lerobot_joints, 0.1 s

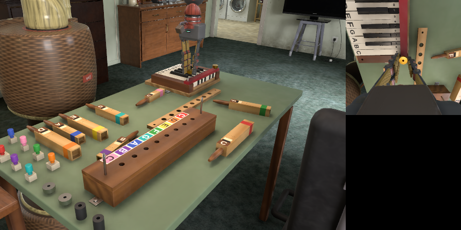R joints -15 23 39 84 0 33 -61, 587 153 109, 1 0 -100, 97 -24 1, 23. Torso joints 265. Base. Camera 925 -950 468, -31 84 -44, 93 36 3
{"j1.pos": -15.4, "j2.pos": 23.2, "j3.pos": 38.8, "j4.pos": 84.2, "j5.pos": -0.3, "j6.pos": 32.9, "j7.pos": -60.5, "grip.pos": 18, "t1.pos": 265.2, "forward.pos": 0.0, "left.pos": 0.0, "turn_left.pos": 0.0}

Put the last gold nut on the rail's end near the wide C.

{"j1.pos": -15.4, "j2.pos": 23.2, "j3.pos": 38.7, "j4.pos": 84.2, "j5.pos": -0.3, "j6.pos": 32.9, "j7.pos": -60.4, "grip.pos": 13, "t1.pos": 265.2, "forward.pos": -0.1, "left.pos": -0.2, "turn_left.pos": 0.0}
